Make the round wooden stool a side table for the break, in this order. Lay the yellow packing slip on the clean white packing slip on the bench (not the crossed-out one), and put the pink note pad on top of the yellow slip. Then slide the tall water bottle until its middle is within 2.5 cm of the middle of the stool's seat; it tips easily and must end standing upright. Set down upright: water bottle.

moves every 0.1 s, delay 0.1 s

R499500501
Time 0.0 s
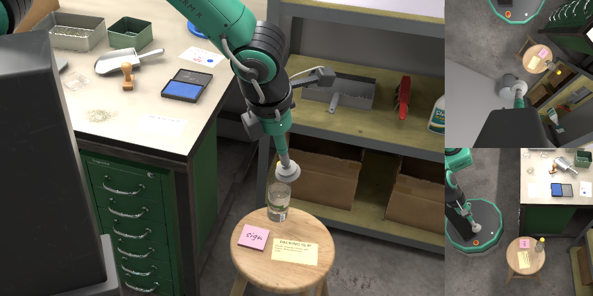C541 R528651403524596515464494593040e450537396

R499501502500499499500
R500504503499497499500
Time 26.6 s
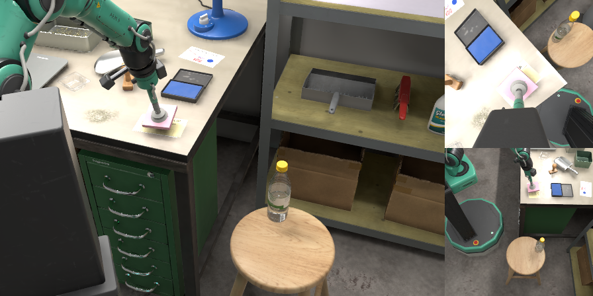C541 R460696502511597522557512419000e427580431

R502514504497500502500
R501510502
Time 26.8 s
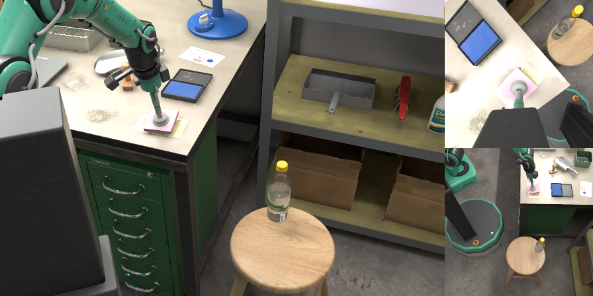C541 R460700503509598518557510419000e429583435

R501507502
R501506501499500499530
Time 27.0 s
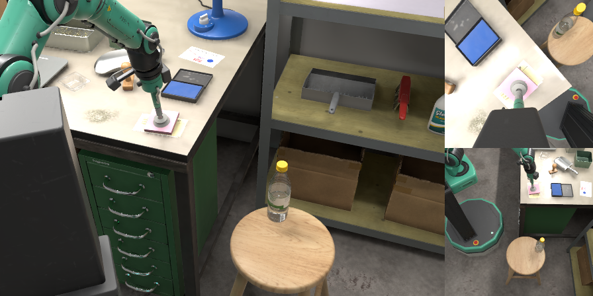C541 R460700503508598518557510419000e429584437

hold
R500506500500500499500
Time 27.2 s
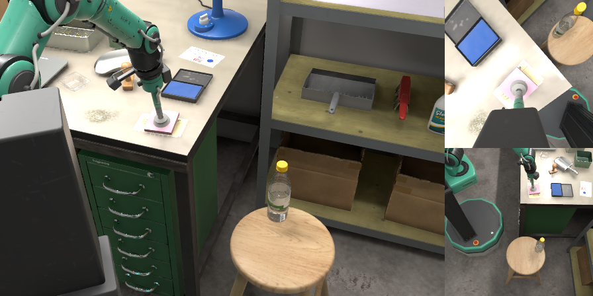C541 R460701503507598517557510418000e430584438

hold
hold
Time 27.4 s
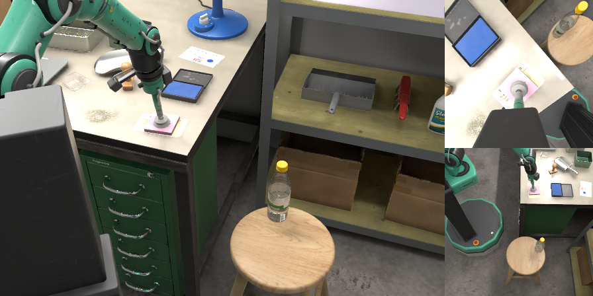C541 R460703504507598516557509418040e430585438

hold
R500499499
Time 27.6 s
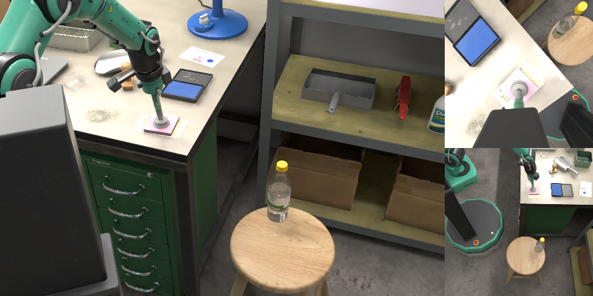C541 R460702503508598517557509418040e429584437

hold
hold
hold
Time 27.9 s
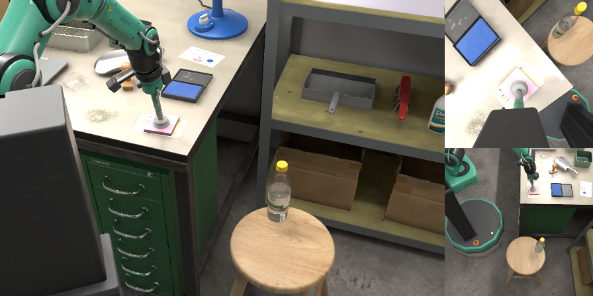C541 R460702503508598517557509418040e429584437

hold
hold
R500499499
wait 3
R500495499
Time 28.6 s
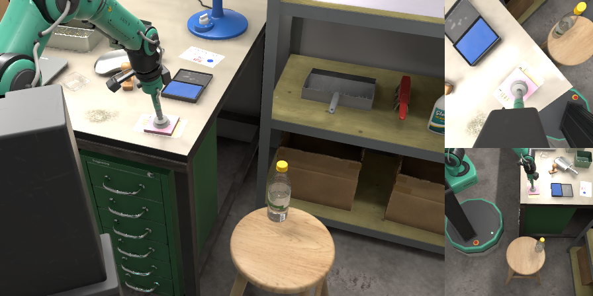C541 R460702503508598517557509418040e429584437

R501489499501500499500
R507483498503496497500
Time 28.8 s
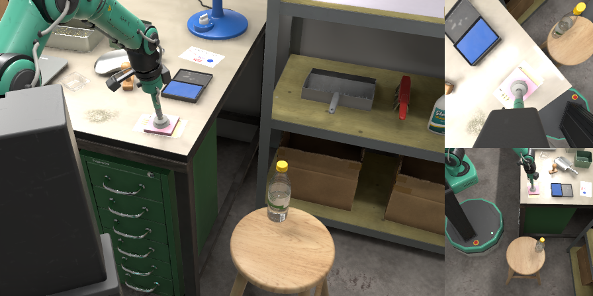C541 R460700503508598517557509418040e429584436

R514481497504492496500
R523488496504488494500
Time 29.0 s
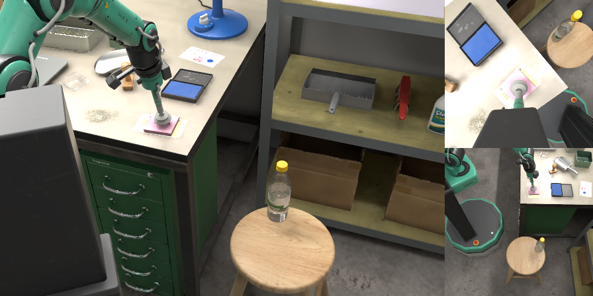C541 R462697502510597520561510421040e428582434

R528496496504486492500
R530501497504485490500
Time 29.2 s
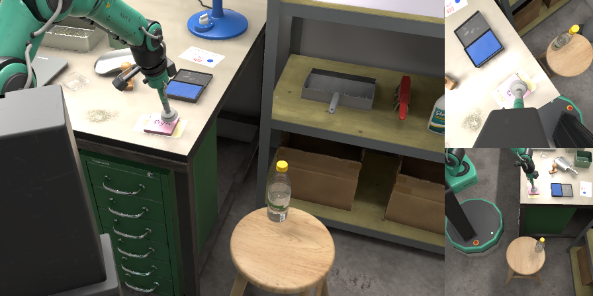C541 R467695501513596524568509427040e429580431

R530501497504485489500
R530501497503485488500
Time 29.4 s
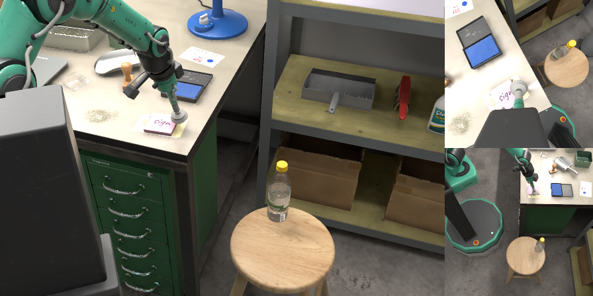C541 R474695501517594528577505436040e430580430

R530501497503486488500
R530502497501486488500
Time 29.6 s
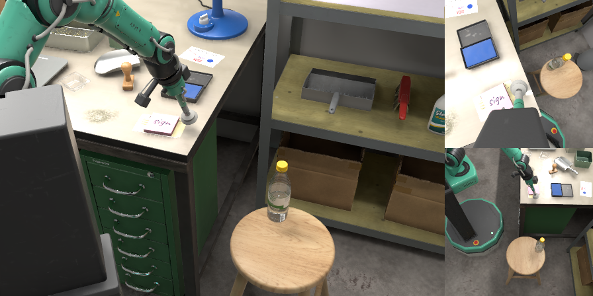C541 R480695500522592532583500445040e432581429

R530501497500486488500
R530502497499486488500
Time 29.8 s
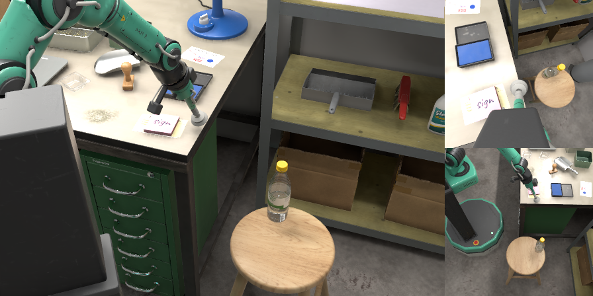C541 R487696499526590535588492454040e433581428

R530503497498486488500
R529506498496485489500
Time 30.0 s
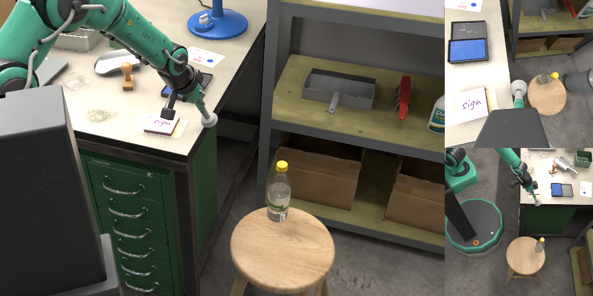C541 R493696499530588537592484463040e436582428

R528508498495485490500
R527510498494485490500
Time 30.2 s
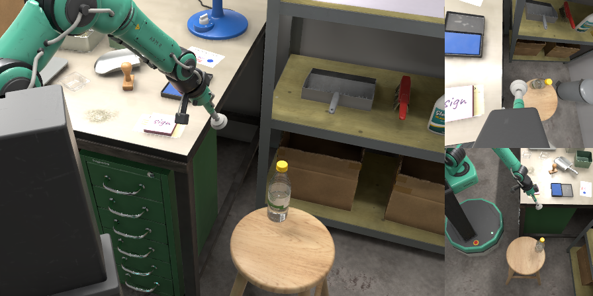C541 R499698498533587538594476475040e438584429

R525512498494485490500
R523514499494485490500
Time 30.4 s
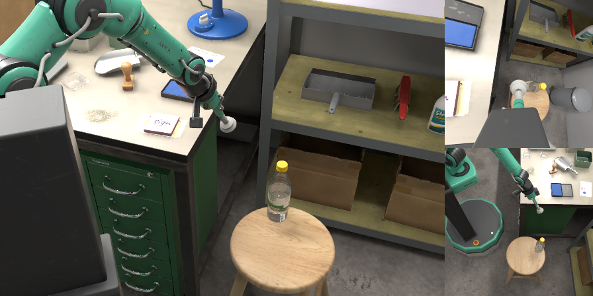C541 R505700498535586537594468486040e441586430

R521517499494486490500
R519519499495486490500
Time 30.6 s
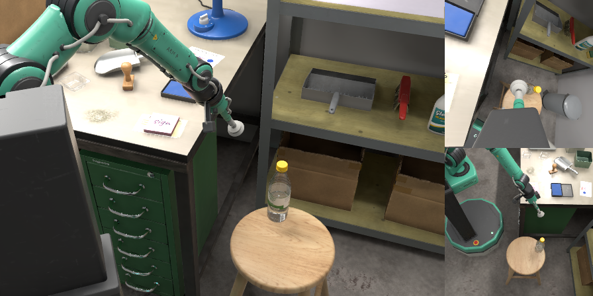C541 R510703498536585537592461498040e445589432

R517521499495485490500
R516522500495486489500
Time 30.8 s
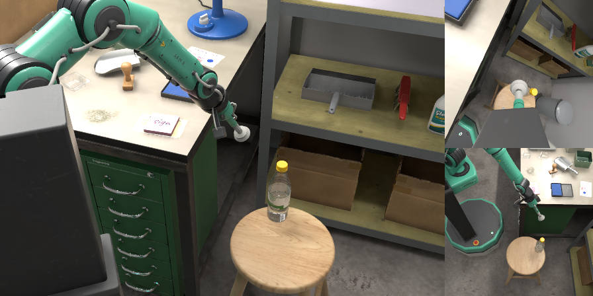C541 R514708498539584538589455510040e448592434

R514524501496486489500
R512525501496487489500
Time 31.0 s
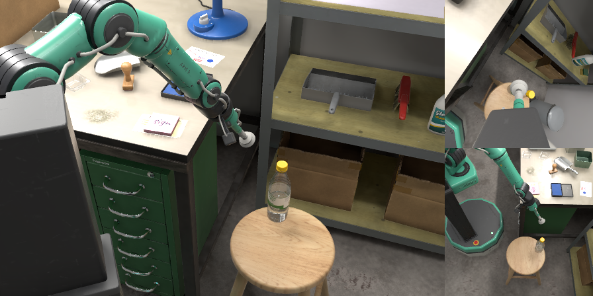C541 R517713498541583539583449521040e450596435

R510527501496487489500
R508529501495487489500
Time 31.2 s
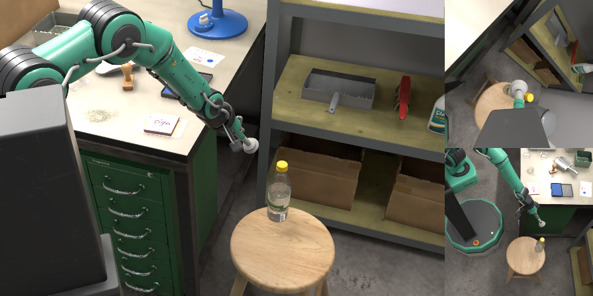C541 R519718498543581541577444531040e453601436

R507533502495487489500
R506536502495486490500
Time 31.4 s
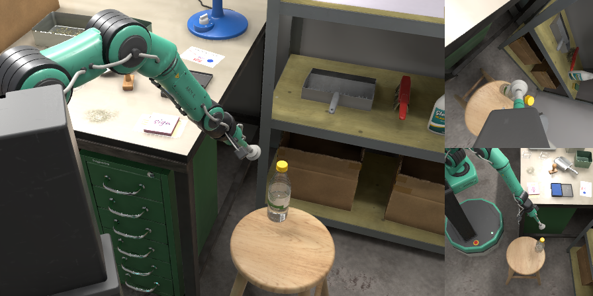C541 R521725499545579542569440540040e455607438

R504539502494485490500
R504540503495484492500
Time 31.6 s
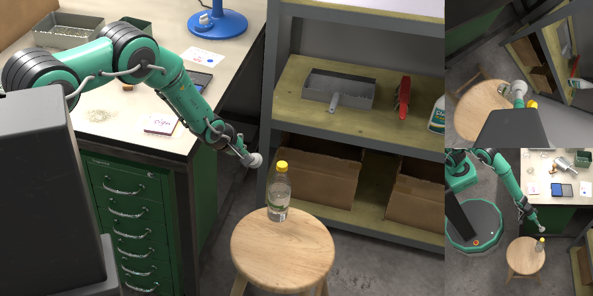C541 R523733499546578543559437550040e457613440

R504541504497483494500
R504541504498482496500
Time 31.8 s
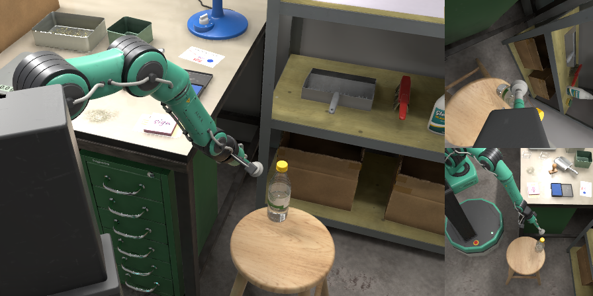C541 R524742500545577546549436559040e460621441

R503542504498482497500
R503538504498484497500
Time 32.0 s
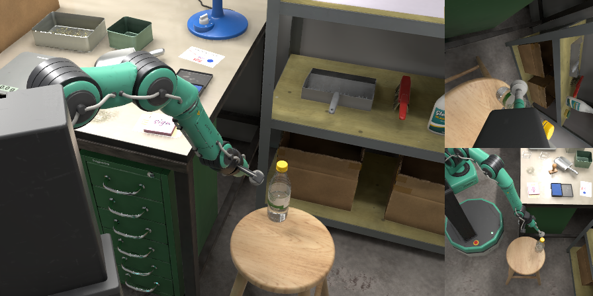C541 R525751501540577550539436566040e464629442

R502533502497486496500
R501523502498490496500
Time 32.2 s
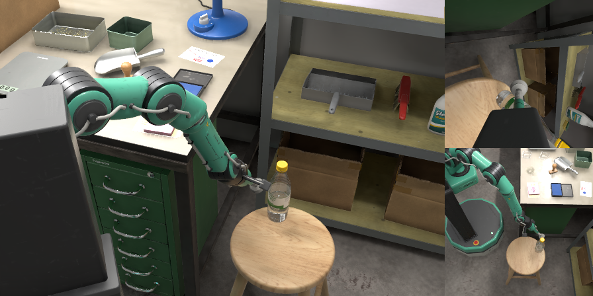C541 R525760502536577553530437572040e468637442

R501515501499494496500
R501506500499497497500
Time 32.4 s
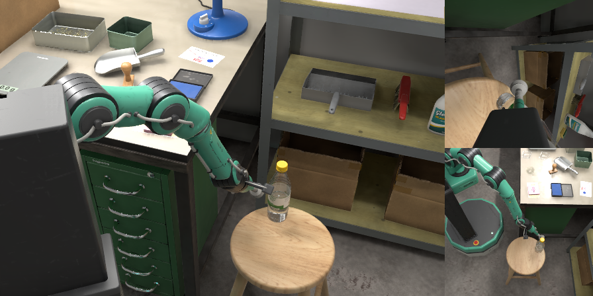C541 R526764502535577554523437574040e469643441

hold
R500499500
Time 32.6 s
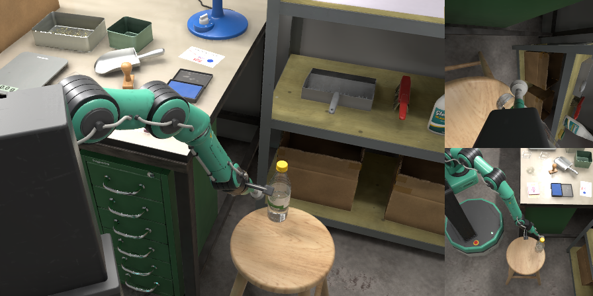C541 R526765502535577554521438575040e469645441

hold
hold
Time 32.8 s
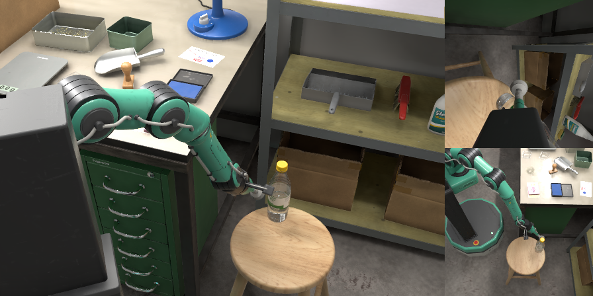C541 R526766502535577554521438575040e469645441

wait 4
R499499500
hold
R499498500
hold
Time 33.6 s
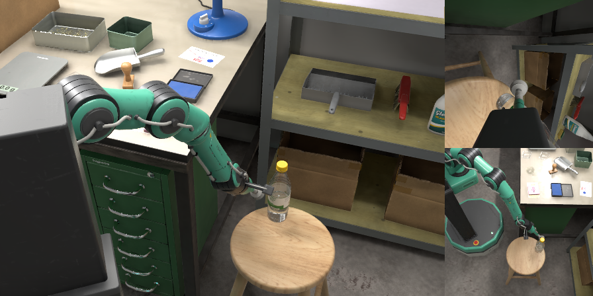C541 R526765502535577554521438575040e469645441

hold
hold
R503503502500501500500
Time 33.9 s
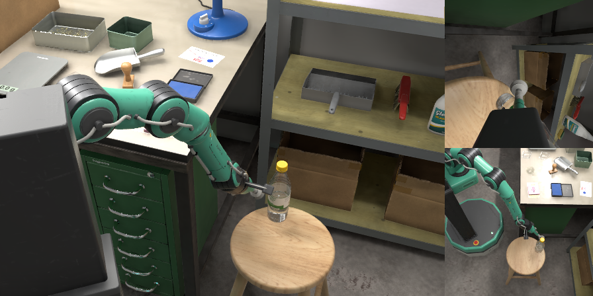C541 R526765502535577554521438575040e469645441

R508506505500502500500
R513510508500503500500
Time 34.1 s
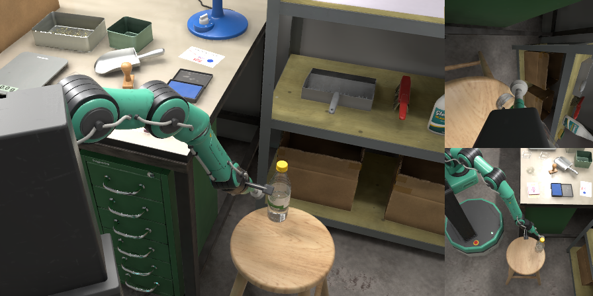C541 R526766503535577554522438575040e469646442

R517511510500504500500
R518512508500506500500
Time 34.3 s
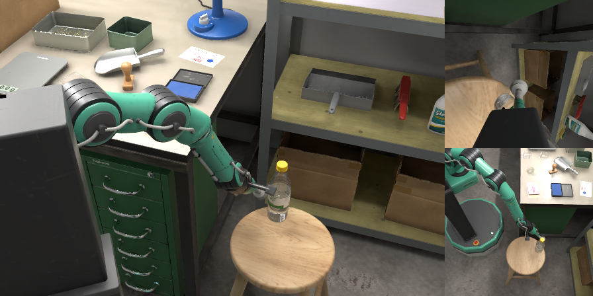C541 R529768504536577553523438575040e469649442

R519510504500508500500
R515506498500509499500
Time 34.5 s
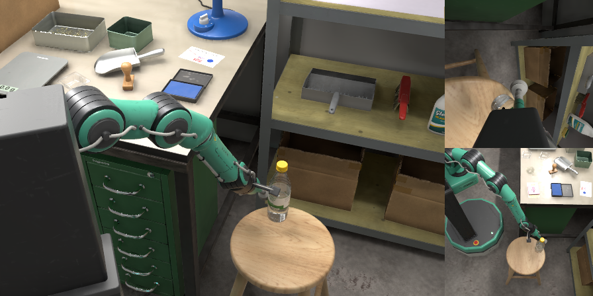C541 R533771506538577551526438574040e470654443

R511502494500509499500
R508500490500508500500
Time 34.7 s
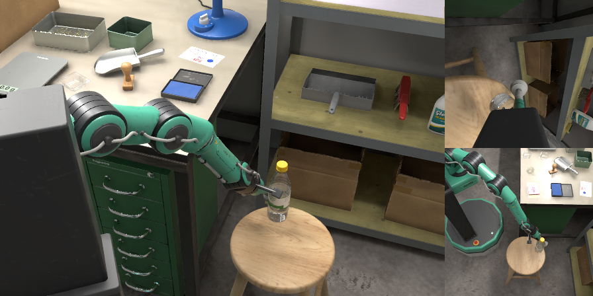C541 R537772506542577548531438572040e469658443

R507499487500508500500
R506500485500509500500
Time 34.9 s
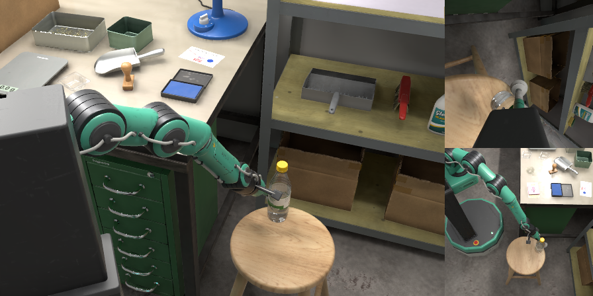C541 R538772504544577546535438570040e468659442

R506500485500509499500
R505499486500508499500
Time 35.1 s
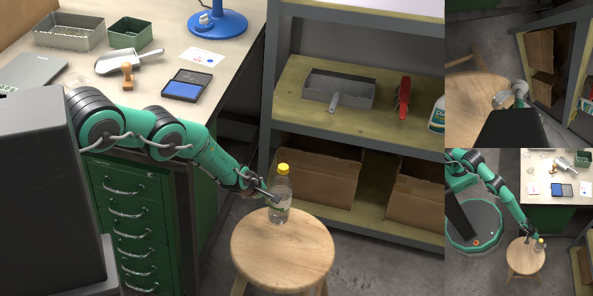C541 R540773501547577543540438567040e466660440

R504499487500507500500
R504499488500506500500
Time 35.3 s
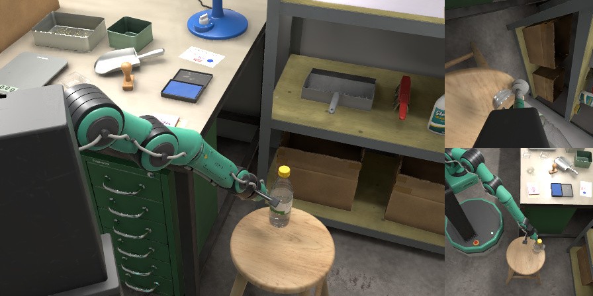C541 R541773498550577540544438565040e461665436

R504499489500506500500
R504499490500506500500
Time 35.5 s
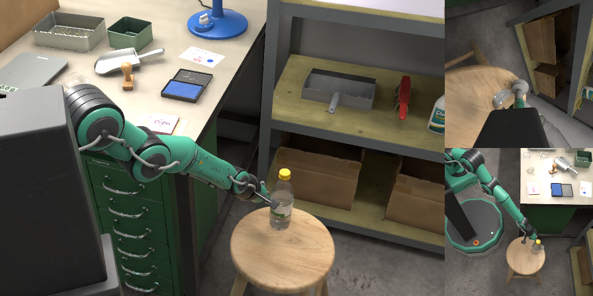C541 R542773496552577538547438563040e458668433

R504499490500506499500
R504499489500507499500
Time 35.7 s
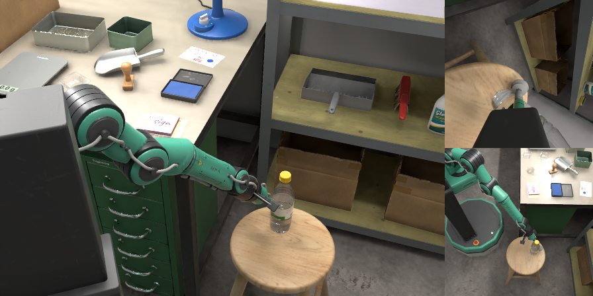C541 R542773493553577536550438561040e458669433

R504499487500508499500
R504499486500508499500
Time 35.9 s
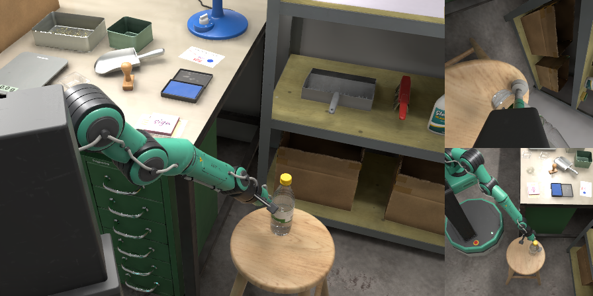C541 R543773491554577533552438559040e458668432

R504498485500509499500
R504499485500509500500
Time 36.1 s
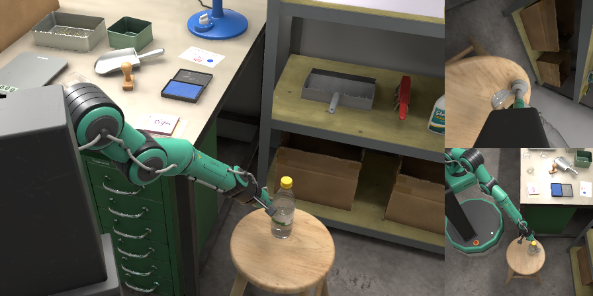C541 R544773488557577530555438555040e457668432

R503499485500509500500
R502499484500509500500
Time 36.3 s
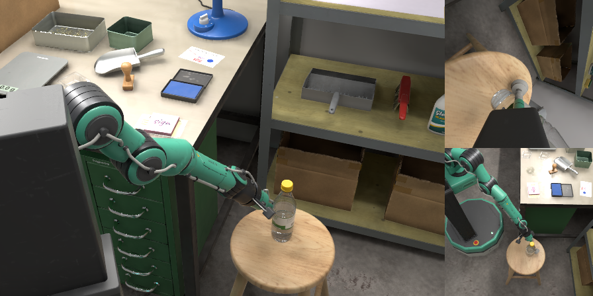C541 R545772485559577526559438552040e457668432

R501499485500508500500
R502499488500507500500
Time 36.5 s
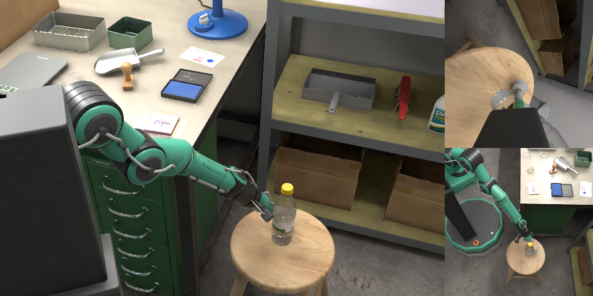C541 R545772482560577522562438548040e457667431

R501500492e502498501
R499499499500500500500e502496502
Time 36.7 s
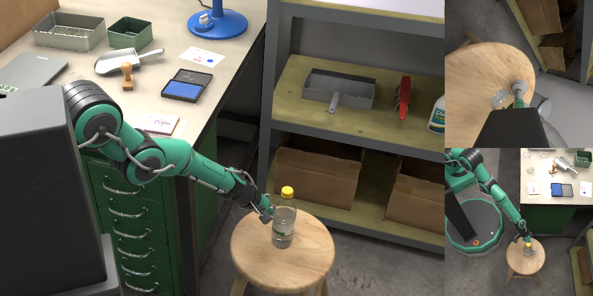C541 R546772479561577519564438544040e457667431

R497497506500496500500
R495495513500491500500
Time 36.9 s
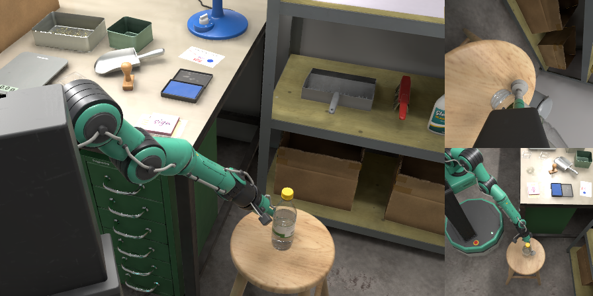C541 R546772478561577519565438544040e457666431

R492489517500487499500
R487475516500487500500
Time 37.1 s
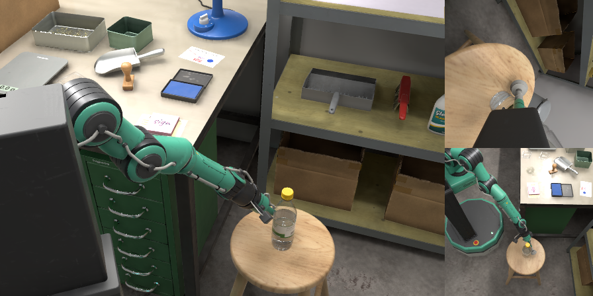C541 R545772481560577522562438548040e457665431

R483461513500489500500
R481451509500491500500
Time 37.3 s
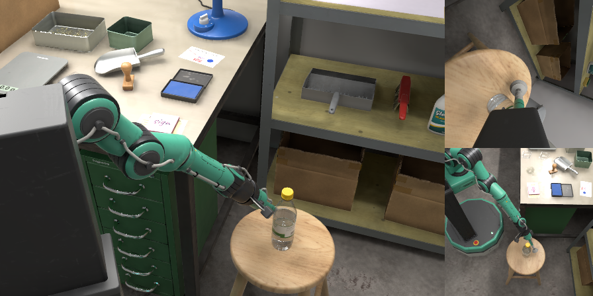C541 R543767484558577528557438554040e456661431

R479450506500492501500
R480448505500493500500
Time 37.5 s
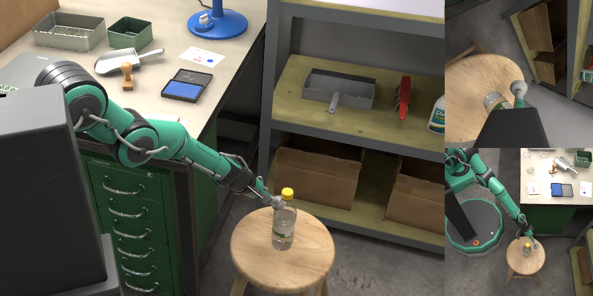C541 R538757486556576532553437557040e454651430

R480449504500493500500
R481454504500494501500
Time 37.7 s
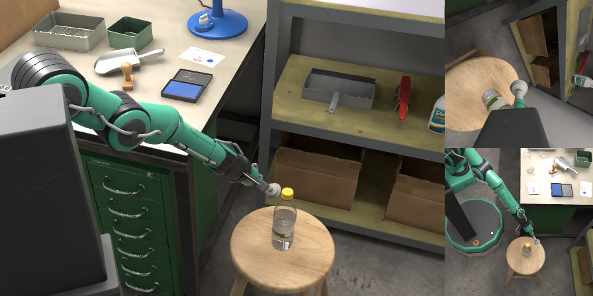C541 R534746488554576535549437560040e451640428

R484461503500495501500
R489473502500496501500
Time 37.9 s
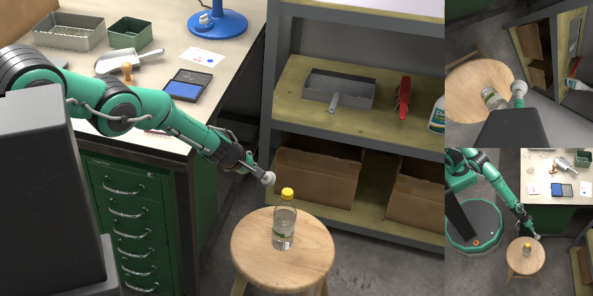C541 R530736488553576538547437562040e449630427

R494484501
R498493501500499500500
